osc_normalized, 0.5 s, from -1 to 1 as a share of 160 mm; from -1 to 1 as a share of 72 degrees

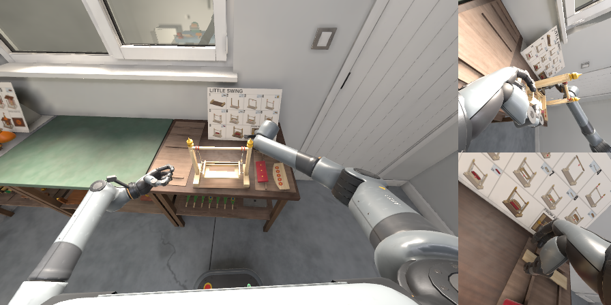R 725 -180 813, 0 0 -100, 99 -11 0, 46, tips 17 15 123, 26 78 125, 6 78 124, -13 40 67. L 483 211 902, -7 -98 16, -93 12 34, 17, tips 17 -23 107, 26 -69 109, 6 -44 74, -13 -41 66. Base. Camera 129 -3 1418, 67 -3 -74, -4 -100 0

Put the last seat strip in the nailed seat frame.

[0.001, 0.008, -0.079, 0.000, 0.000, 0.007, 0.19, -0.001, 0.042, 0.000, -0.003, -0.020, 0.000, 0.000, -0.019, 0.000, 0.000, 0.003, -0.010, 0.000, 0.000, 0.000, 0.000, 0.000, 0.000, 0.65, 0.000, 0.000, 0.000, 0.000, 0.000, 0.000, 0.000, 0.000, 0.000, 0.000, 0.000, 0.000, 0.000, 0.000, 0.000]
